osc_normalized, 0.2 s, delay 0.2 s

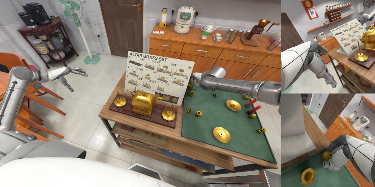R 803 -167 31, 1 1 -100, 87 50 2, 30, tips 15 26 134, 25 73 135, 6 73 135, -10 44 69. L 467 524 177, 25 -38 -89, -88 30 -38, 104, tips 9 10 133, 25 -112 135, 6 -113 135, -11 -113 131. Base. Camera 128 25 653, 60 19 -78, 30 -95 0

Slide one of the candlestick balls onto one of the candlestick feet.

[-0.001, 0.001, 0.101, 0.000, 0.000, 0.000, 0.72, -0.003, 0.010, -0.002, 0.000, 0.000, 0.000, 0.000, 0.000, 0.000, 0.000, 0.000, -0.010, 0.000, 0.000, 0.000, 0.000, 0.000, 0.000, -1.00, 0.000, 0.000, 0.000, 0.000, 0.000, 0.000, 0.000, 0.000, 0.000, 0.000, 0.000, 0.000, 0.000, 0.000, 0.000]
